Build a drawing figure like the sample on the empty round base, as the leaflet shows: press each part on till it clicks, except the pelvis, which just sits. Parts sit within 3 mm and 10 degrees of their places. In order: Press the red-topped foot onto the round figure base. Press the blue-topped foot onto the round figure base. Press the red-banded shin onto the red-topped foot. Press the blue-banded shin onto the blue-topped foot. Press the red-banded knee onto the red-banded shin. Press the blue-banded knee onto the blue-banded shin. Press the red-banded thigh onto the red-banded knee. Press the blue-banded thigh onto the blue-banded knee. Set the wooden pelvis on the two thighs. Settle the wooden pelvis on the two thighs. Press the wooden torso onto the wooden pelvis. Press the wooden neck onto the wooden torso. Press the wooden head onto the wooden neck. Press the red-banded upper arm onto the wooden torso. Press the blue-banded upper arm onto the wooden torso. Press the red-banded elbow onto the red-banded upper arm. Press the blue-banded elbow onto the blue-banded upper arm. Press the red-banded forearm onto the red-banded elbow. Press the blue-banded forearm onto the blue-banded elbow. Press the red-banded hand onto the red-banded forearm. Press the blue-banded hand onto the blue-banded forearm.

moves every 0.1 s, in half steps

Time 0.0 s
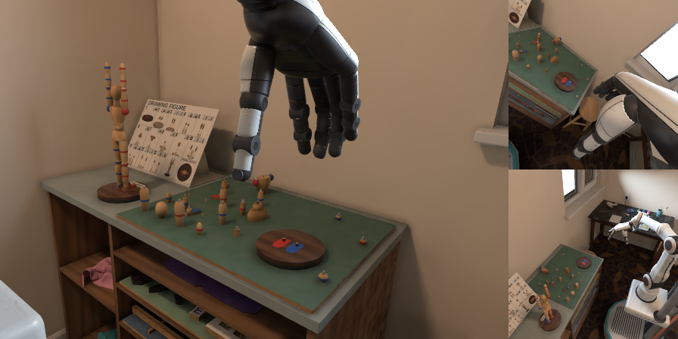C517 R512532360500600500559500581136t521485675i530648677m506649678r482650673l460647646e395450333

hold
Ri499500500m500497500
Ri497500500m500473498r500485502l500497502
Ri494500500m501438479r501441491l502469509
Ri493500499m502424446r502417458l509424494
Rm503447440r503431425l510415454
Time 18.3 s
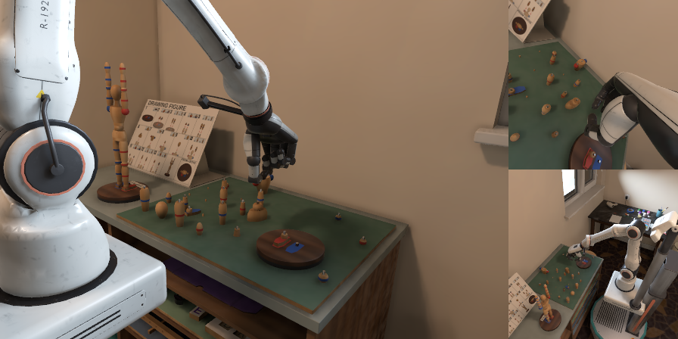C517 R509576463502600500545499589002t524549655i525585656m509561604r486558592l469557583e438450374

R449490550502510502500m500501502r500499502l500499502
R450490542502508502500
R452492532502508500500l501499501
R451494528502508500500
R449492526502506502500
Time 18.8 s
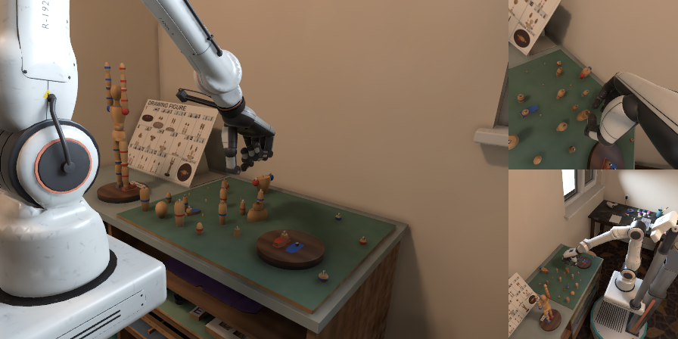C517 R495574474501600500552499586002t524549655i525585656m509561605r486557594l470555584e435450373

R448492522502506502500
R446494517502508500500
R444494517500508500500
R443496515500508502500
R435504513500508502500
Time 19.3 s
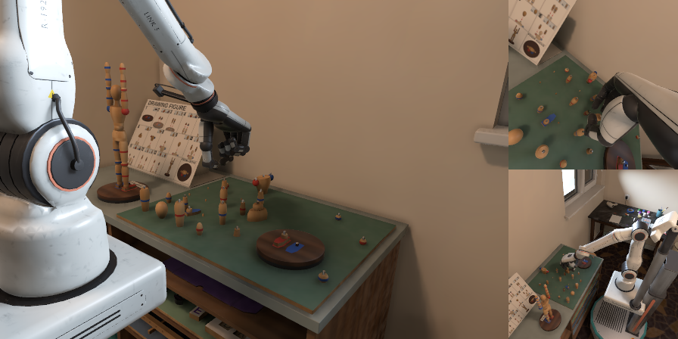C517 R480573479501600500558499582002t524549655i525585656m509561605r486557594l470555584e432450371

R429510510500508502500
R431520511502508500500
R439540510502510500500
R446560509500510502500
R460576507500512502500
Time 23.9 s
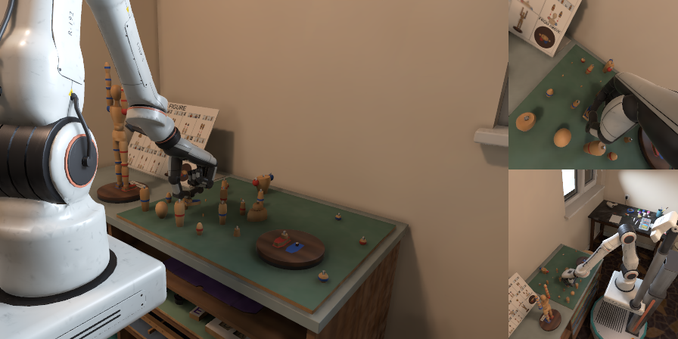C517 R461597483500600501569499572000t524556655i526575657m509563592r486560582l469558574e433453389

R509456493500526500500l501500501
R514462488500534500500t501505497m500500499r500501499l501500500
R521466485498536500500t501506497i501495497r500501498l500501499
R526472480498536500500t501507497i501494497m500500498
R530480477498536500500t501507496i501493496r500501498l500501499
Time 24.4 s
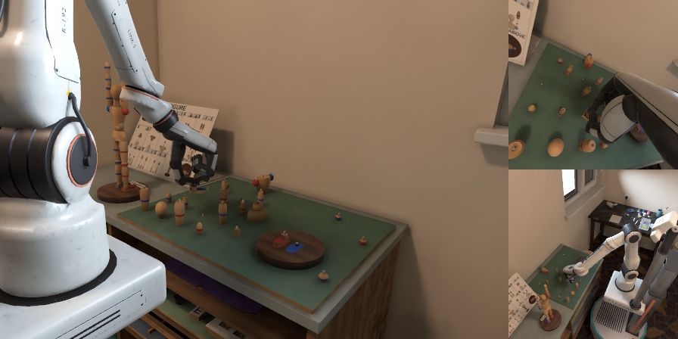C517 R466586480501600501589499546000t524556655i526575657m509563591r486560581l469559573e431451384

R533486475498536500500t501508496
R535492473498536500500m500501499
R537496474498536500500
R537496476498536498500
R537498474498538498500
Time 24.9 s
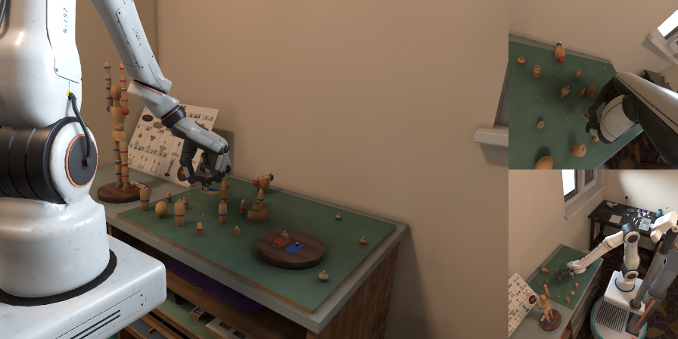C517 R475584473501600500599499514000t524556655i526575657m509564589r486561580l469560573e432452386

R535498473498538500500
R535498473498536500500
R535496475498536498500
R535498473498536498500
R537498474498536500500
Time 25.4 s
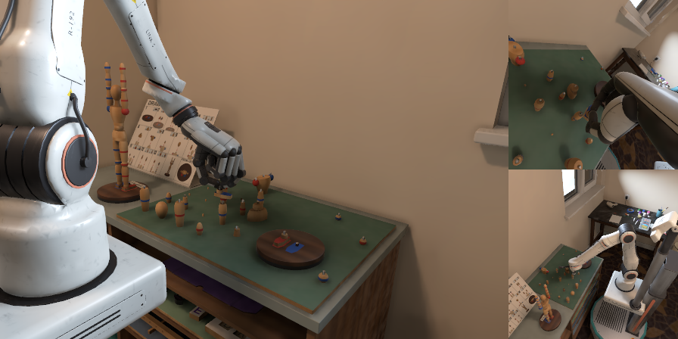C517 R483583466501600500598499482000t524556655i526575657m509564589r486561580l469560573e435453390

R537498474498536500500
R537496476498536500500
R535496473498536500500
R535498473498534500500
R535498473498534500500
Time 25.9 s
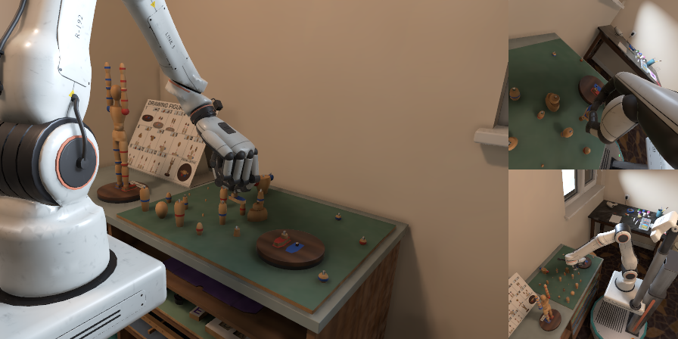C517 R494583459500600499585500447000t524556655i526575657m509564589r486561580l469560573e439455395

R535498473498536500500
R535498475498536498500
R535498475498536500500
R535498473498536500500
R535498473498534500500
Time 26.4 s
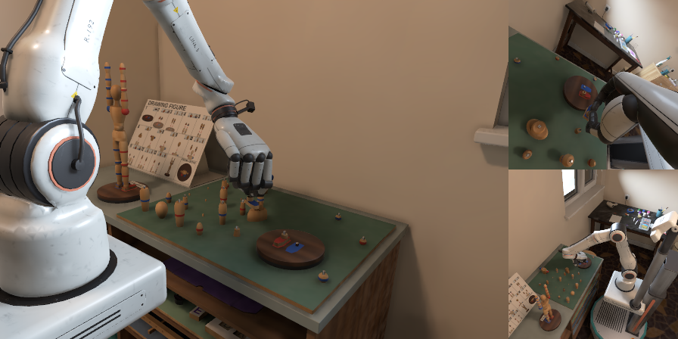C517 R503583452499600498562499421000t524556655i526575657m509564589r486561580l469560573e445458400

R535498473498534500500
R535498473500536500500
R535496473500536500500
R535496475498534500500
R535498475498534500500
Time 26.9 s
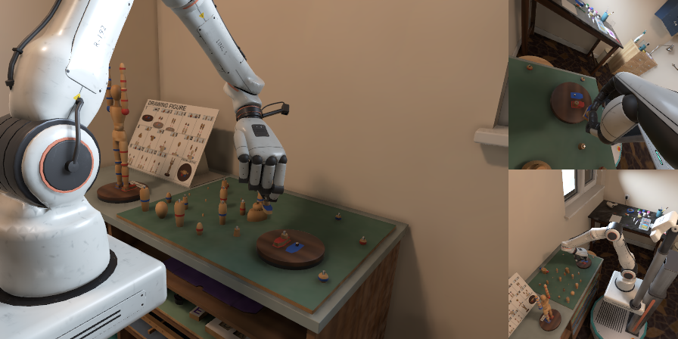C517 R513582445498600498532499405000t524556655i526575657m509564589r486561580l469560573e453461403

R535498473498536500500
R535498473500536500500
R535498473500534502500
R535500473500534502500
R533504475500536500500
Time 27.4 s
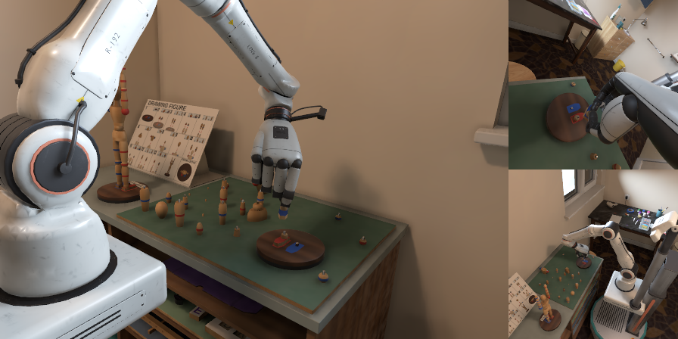C517 R521582439496600498501498400000t524556655i526575657m509564589r486561580l469560573e463465405

R531510475498536500500
R528518476498534500500
R523528482500534500500
R516534487500536500500
R510538489500534500500
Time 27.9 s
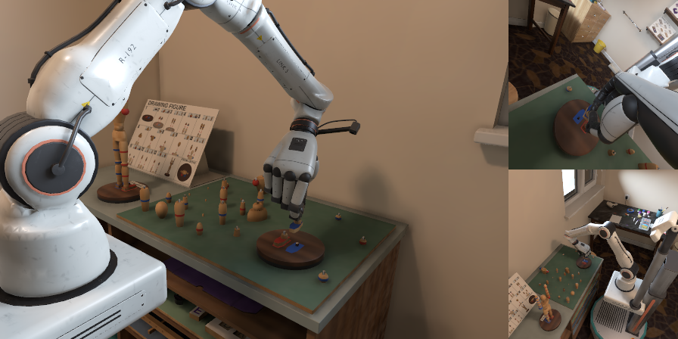C517 R530588433495600499464497407000t524556655i526575657m509564589r486561580l469560573e474472406

R503538494502520500500
R500536498502506500500
R498520500
Rt501507496i501494497l500500499
Rt501508496i501493497
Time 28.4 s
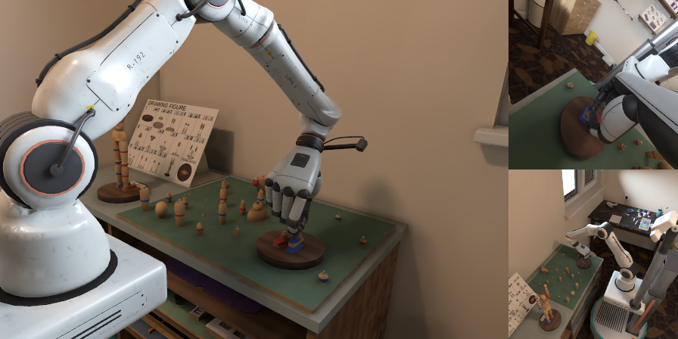C517 R530596432495600499455497411000t524556655i526575657m509564589r486561580l469560572e478476408

Rt501506497i501495498r500501499
Rt501504498i501497498l501499501
Rm500499502r500499501l501499502
R500500498498506502500r500499502
R500502500493514505500m500499502
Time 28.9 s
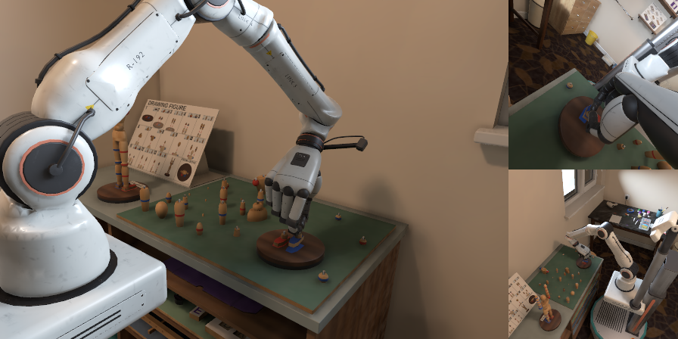C517 R530596432494600499454496411000t524556655i527576657m509563591r486560581l469559573e478477408

R500506500493516505500
Ri500496498m500500501l501500501
R498504498t501505497l501500500
R498506498m500501499r499500499
R498508498
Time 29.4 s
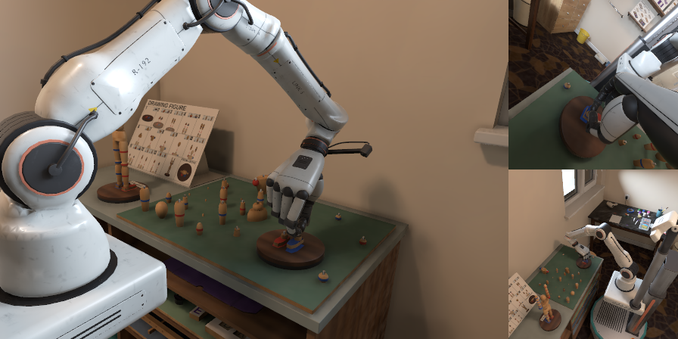C517 R530597432492600496448493415000t524556655i526576657m509563591r486561581l469559574e481480410

R498506498t501504498
R500504498
R500502500
hold
hold
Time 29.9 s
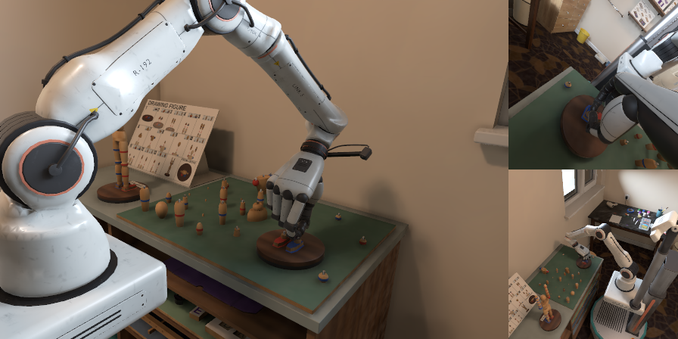C517 R530599432492600496448493415000t524556655i526576657m509564590r485560581l469559574e482481410

hold
hold
R498498498500494500500t501506497i501495498m500499501r500500501
R498500498500488500500t502510495i502491495m500499502l501500501
R498504500t502513493i503487493m500500501
R498508498500496500500t502515492i503486492m500501499r500500499l500500499
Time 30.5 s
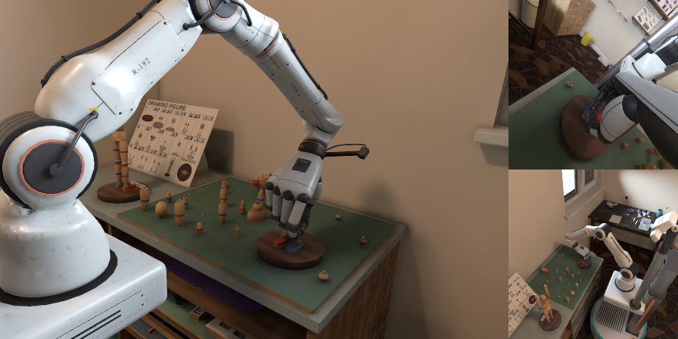C517 R530599432492600496452493412000t525556655i527576657m509563592r485560582l469558574e481480410

R500512498t502517490i502484490r500501498
R500516498t502520489i500482488m500500498l500501498
R498520498t503522488i499480486r500501498
R496520497t507524486i503477484
R494520497t507524487i505475483
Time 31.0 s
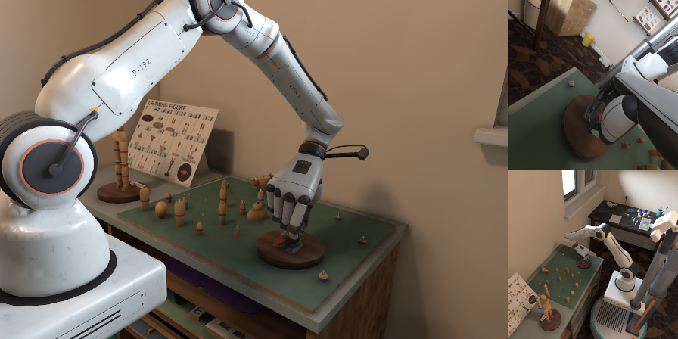C517 R531600432493600496453493412000t521557653i527577657m509564590r486561580l469559572e481481411

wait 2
R494514499t504513494i503486492
R494508499t501500500i500499500
R494506499t500499500i500501500
R494502497t499498500i499502500
R496498497t499497500i499503500
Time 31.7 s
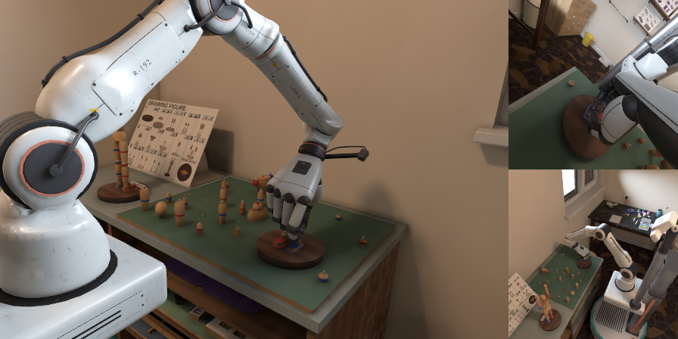C517 R530600432492600496453493412000t521555653i526577657m509564590r486561579l469559572e481481411

R498494500t499497500i499503500
R498476500t501494501i499507500m500500503r500497504l501498504
R495458505t503496501m500498510r500498504
R480452525500500498500m500497511r500497509l501497508
R462458546500500498500t502500501r500500506l500499505
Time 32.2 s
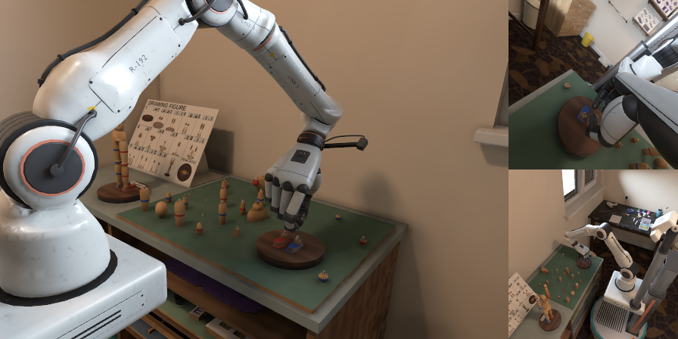C517 R528593435493600496453493412003t523549654i525585657m510561598r486559585l469557577e478478410

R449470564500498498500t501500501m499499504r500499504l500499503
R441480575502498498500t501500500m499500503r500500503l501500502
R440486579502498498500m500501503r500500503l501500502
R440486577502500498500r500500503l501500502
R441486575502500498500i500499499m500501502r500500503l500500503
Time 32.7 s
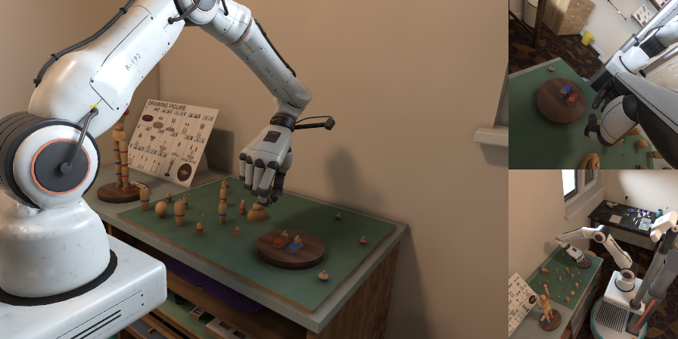C517 R515587453495600497454495411003t524549654i525586657m509561603r486558591l469556582e470477417

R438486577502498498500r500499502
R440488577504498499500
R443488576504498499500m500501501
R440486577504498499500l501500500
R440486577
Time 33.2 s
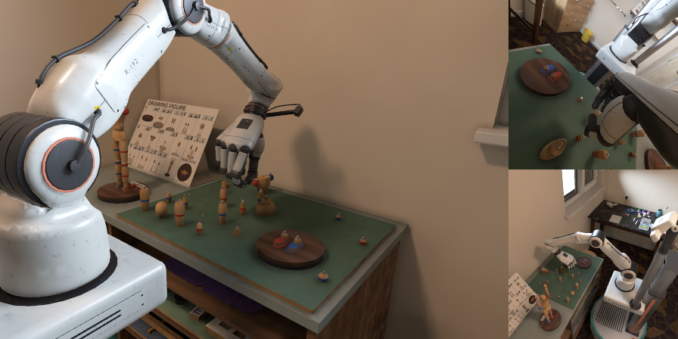C517 R497584477498600498456497410003t524549654i525585656m509562605r486557594l469556584e463482426

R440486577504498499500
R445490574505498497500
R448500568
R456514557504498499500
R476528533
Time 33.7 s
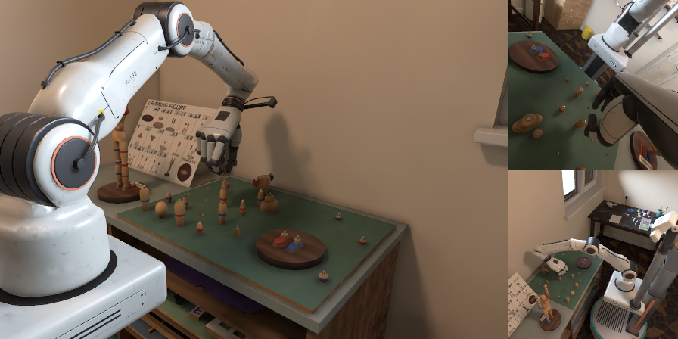C517 R484582496500600499457499410003t524549654i525585656m509562605r486557593l470556584e456491437

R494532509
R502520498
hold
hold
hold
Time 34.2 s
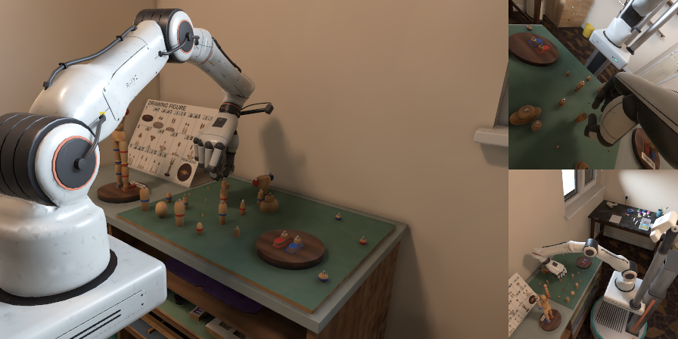C517 R482587499500600500457501410003t524549654i525585656m509562605r486557593l470556584e456493438

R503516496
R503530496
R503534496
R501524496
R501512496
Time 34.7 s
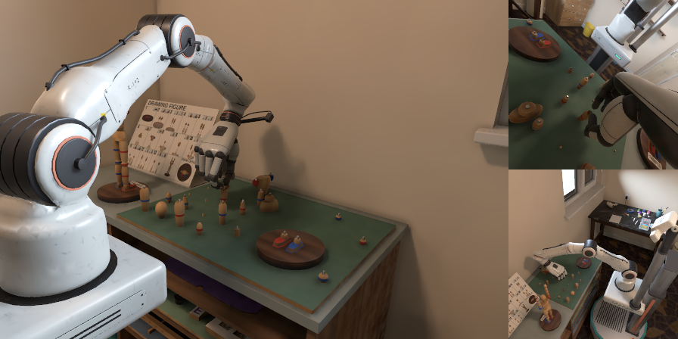C517 R482594498500600500457500410003t524549654i525585656m509562605r486557593l470556584e457495439

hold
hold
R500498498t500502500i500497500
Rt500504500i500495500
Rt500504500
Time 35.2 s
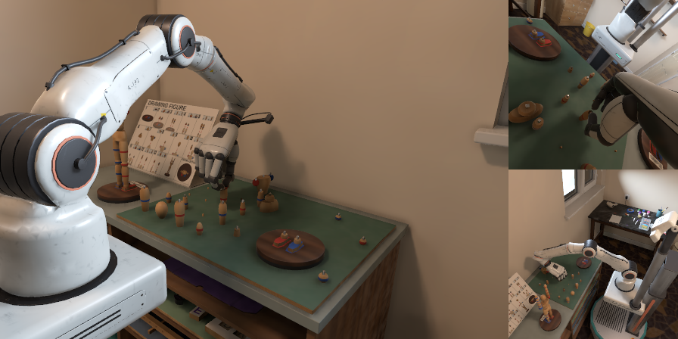C517 R482595498500600501457501410000t524552654i526582657m509562605r486557593l470556584e457495439

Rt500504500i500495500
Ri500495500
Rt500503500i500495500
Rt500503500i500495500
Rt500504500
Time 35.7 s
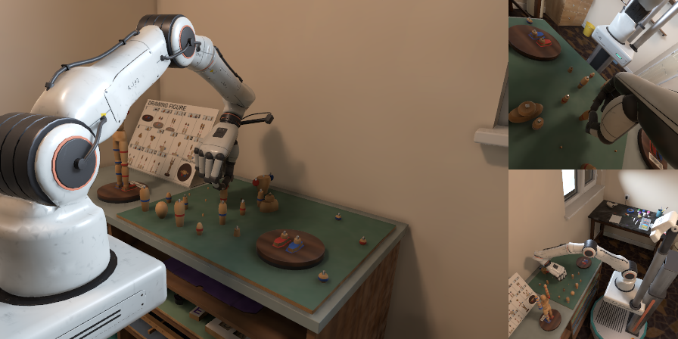C517 R482595498500600501457501410000t524555655i526576658m509562605r486557593l470556584e457495439

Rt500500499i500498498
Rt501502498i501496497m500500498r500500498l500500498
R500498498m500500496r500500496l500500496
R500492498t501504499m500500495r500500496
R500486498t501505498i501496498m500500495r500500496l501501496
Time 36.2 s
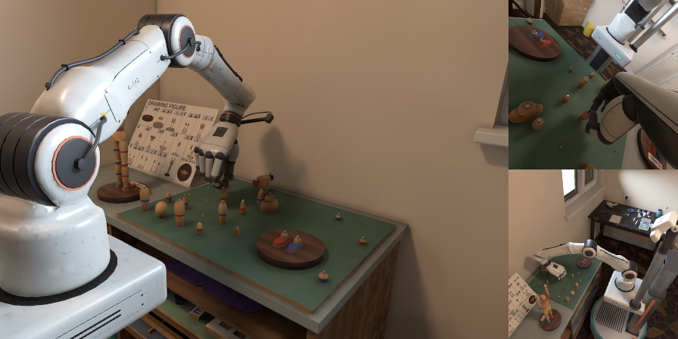C517 R482594498500600501457501410000t524555655i527575656m509562601r486557589l470556581e457495439

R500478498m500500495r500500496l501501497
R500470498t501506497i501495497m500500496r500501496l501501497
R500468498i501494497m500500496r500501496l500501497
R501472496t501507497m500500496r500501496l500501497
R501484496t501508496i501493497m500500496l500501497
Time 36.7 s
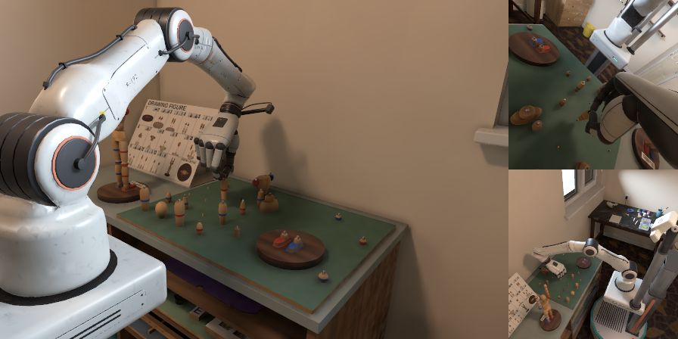C517 R482587498500600501457501410000t524555655i527575657m509562593r486558583l470558575e457493438

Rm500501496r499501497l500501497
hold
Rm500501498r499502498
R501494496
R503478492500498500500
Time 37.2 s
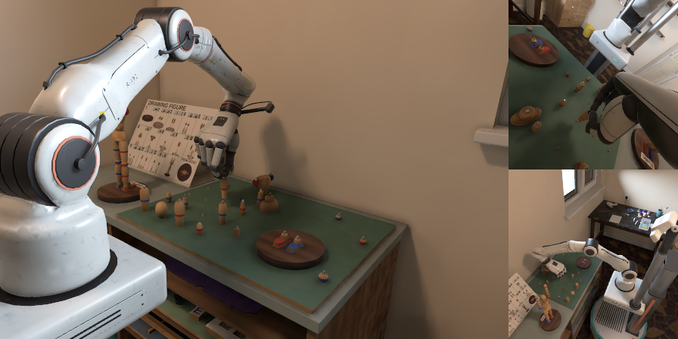C517 R482586498500600501457500410000t524555655i527575657m509563590r485560580l469559573e457492437

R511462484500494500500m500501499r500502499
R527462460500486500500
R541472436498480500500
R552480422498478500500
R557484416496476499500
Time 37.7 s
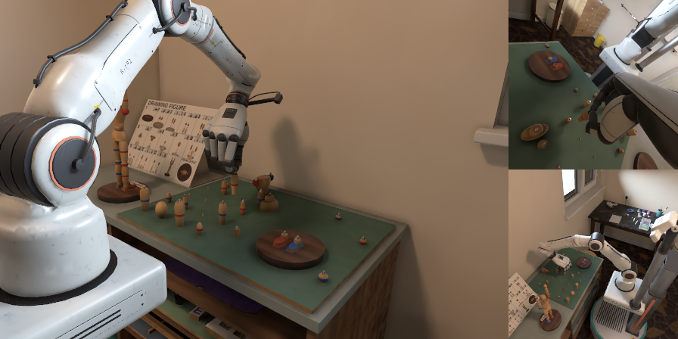C517 R492578484500600501472501404000t524555655i527575657m509564589r486561580l469559573e456481429

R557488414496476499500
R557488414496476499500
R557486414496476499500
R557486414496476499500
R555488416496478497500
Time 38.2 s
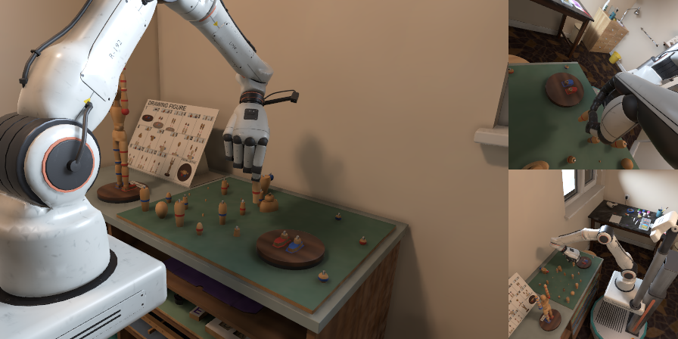C517 R507575461500600500496500400000t524555655i527575657m509564589r486561580l469559573e457469414

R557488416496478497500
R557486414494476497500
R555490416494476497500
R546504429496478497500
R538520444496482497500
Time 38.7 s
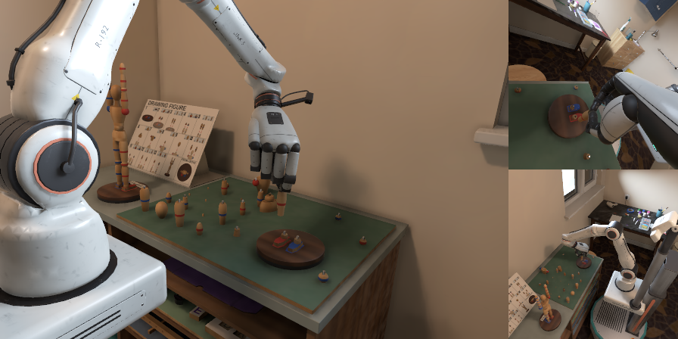C517 R521575439501600499517499402000t524555655i527575657m509564589r486561580l469559573e455461401

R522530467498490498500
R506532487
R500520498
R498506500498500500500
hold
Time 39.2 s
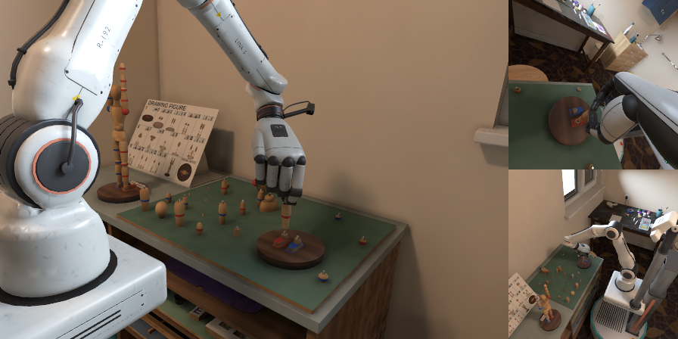C517 R523580437501600498520497402000t524555655i527575657m509564589r486561580l469559573e457461401

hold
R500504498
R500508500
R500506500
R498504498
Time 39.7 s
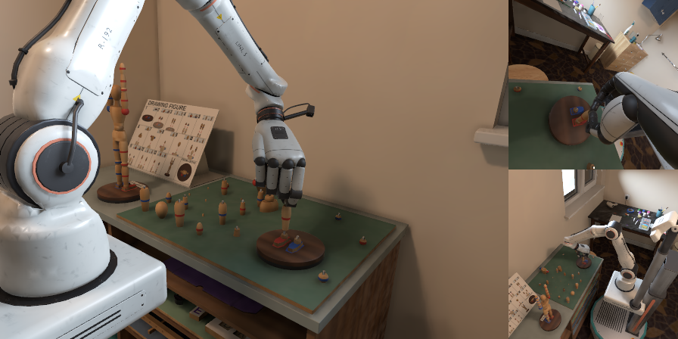C517 R523581437501600497520497402000t524555655i527575657m509564589r486561580l469559573e457462402

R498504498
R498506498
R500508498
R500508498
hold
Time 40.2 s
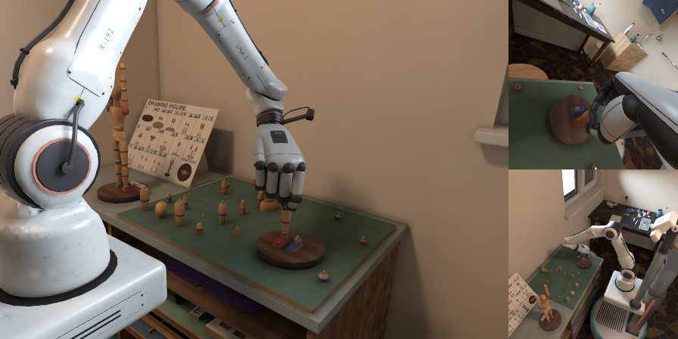C517 R523584437501600497520497402000t524555655i527575657m509564589r486561580l469559573e458462403

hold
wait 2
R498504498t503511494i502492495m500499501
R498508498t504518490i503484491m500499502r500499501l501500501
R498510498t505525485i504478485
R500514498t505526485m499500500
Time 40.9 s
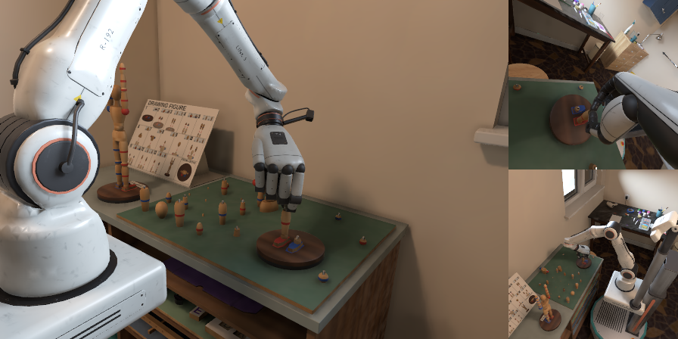C517 R523584437501600498520497402000t524556654i527575657m509563591r486560581l469559573e458462403

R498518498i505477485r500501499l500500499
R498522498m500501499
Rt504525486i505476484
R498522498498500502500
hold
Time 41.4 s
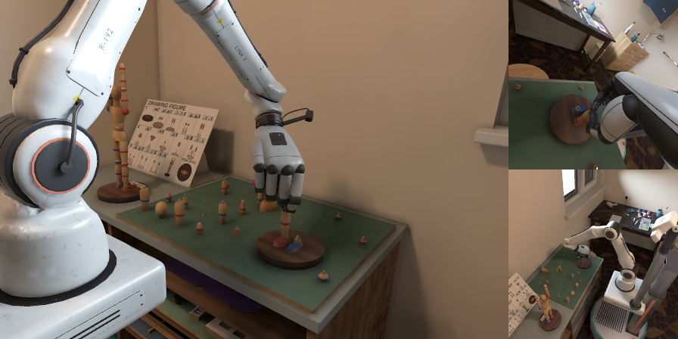C517 R523585437502600498520497402000t524556654i526575656m509564590r486561580l469559573e458463403

hold
R501514496t503519490i504482489
R501510496t501507497i501493497
R500506498t500499500i500501500
R498502498t500499500
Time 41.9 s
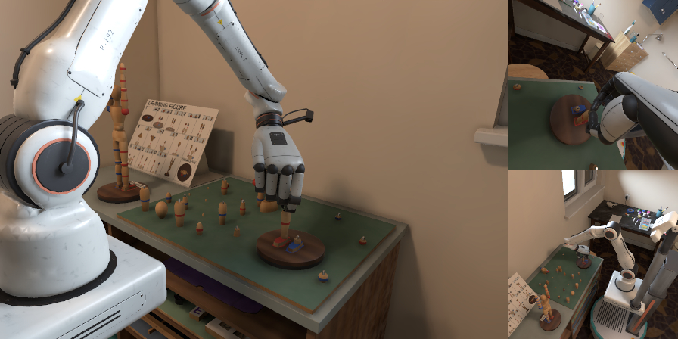C517 R523585437501600497520497402000t524555654i526575656m509564590r486561580l469559573e458463403

R500500498t500498500i500503500
R500494498t500497500i500503500
R498476500t500494500i499507500m500499502r500499502l500499502
R493460503i499506500m500499508r500498506l501497504
R470460519502504500500t501498500i499505500m500497511r500498505l501498507
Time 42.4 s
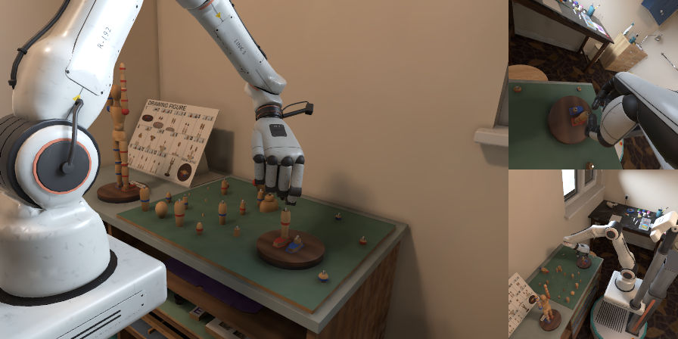C517 R522579438501600497520497402003t524549654i526583656m509563595r486559584l469557576e457461402

R447474540502506500500m500497507r500496506l501499505
R432490553500508500500m500498505r500497505
R425502560500508500500m500500503r500498505l500500502
R421508562502508502500t500500501m499502505l500500502
R421510562504508503500m499501503r500500503l500500502
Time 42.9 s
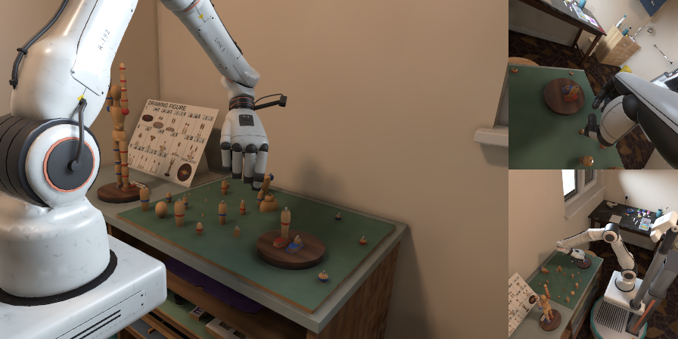C517 R502578454501600498512498401003t525549654i525585656m509561604r486556591l469556581e452463407

R421510562504508503500m500501503r500501502l501500502
R423510560504508503500r500501502l501500502
R430520553504508503500l501500502
R444530541504506503500l500499502
R468536523504504503500
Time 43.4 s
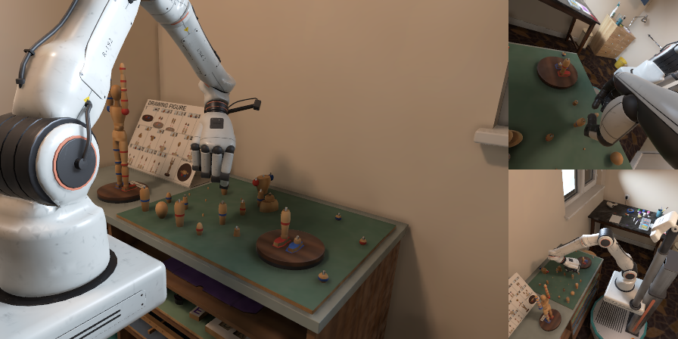C517 R485583468501600499506499400003t525549655i525585656m509562605r486557594l470556584e448467417

R488536508
R498524500
hold
hold
hold
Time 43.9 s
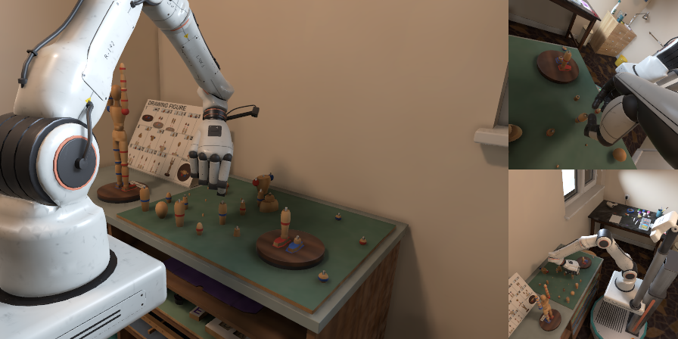C517 R484588470500600500505500400003t525549655i525585656m509562606r486557594l469555585e448469419

R502514498
R502528498
R501532496
R501524496
R500512498
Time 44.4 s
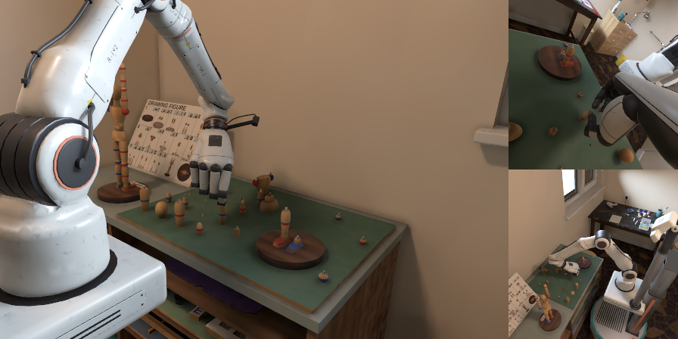C517 R484595470500600500505500400003t525549655i525585656m509562606r486557594l469555585e449472422

hold
hold
Rt500505500i501495501
hold
Ri501495500
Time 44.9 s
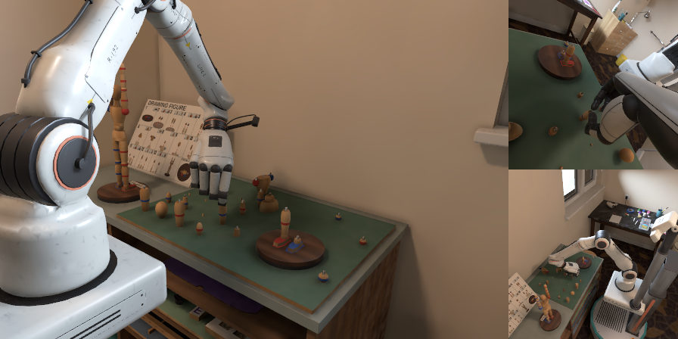C517 R484595470500600500505500400000t525553655i526581657m509562606r486557594l469555585e449472422

Rt500503500i500494500
Rt500503500i500494500
Rt500504500i500495500
R501496496t500500499i500499499
R501490496t500502498i501496497m500500498r500500499l501500499
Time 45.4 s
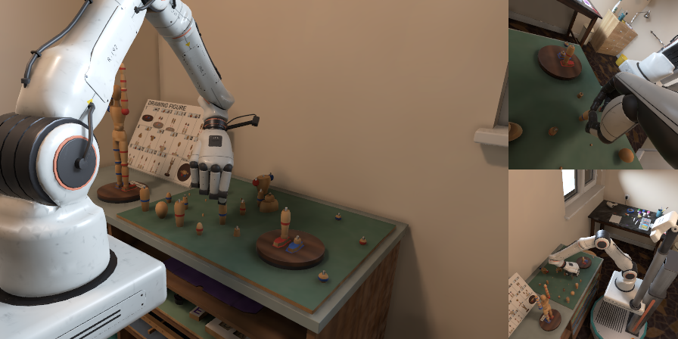C517 R484594470500600500505500400000t524556655i526576657m509562606r486557594l469555585e449472422

R500482498t501503497m500500496r500501497l501501497
R498474498t501505498i501495498m500499495r500500496l501501496
R500470498m500500495r500500496l501501496
R500470498t500504498i500496498m500500495r500500496l501501496
R500478498m500500496r499500496
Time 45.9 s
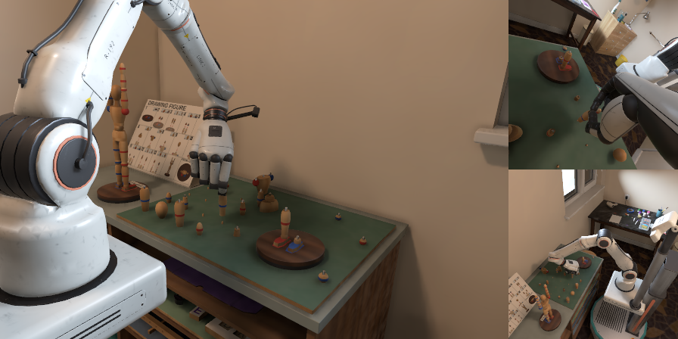C517 R484587470500600501505501400000t525556655i526575657m509562598r486557588l470557579e448469419

R500488498m500500496r499501496l500500497
Ri501496498m500500496r500501497l500501497
Rm500501497r500501497
Rr500502498
R503488496
